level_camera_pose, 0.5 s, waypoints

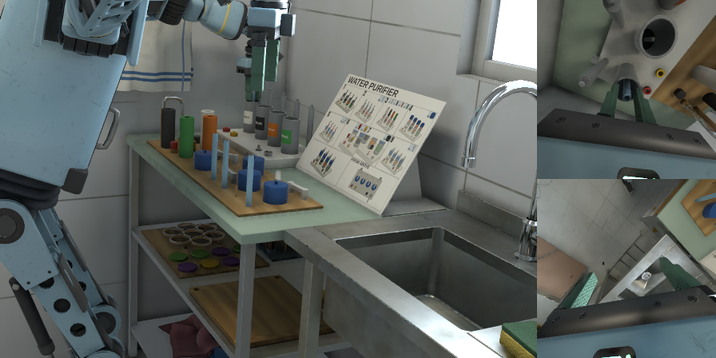R 4 190 1249, -1 100 0, 19 0 98, 110. L -24 397 2250, -1 100 1, -75 0 -66, 27. Base. Camera 543, 2 28 96, 100 -6 0
R501547562499600500519500598110 L494599812499600501425500434027 B500500500

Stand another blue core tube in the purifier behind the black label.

L494591811
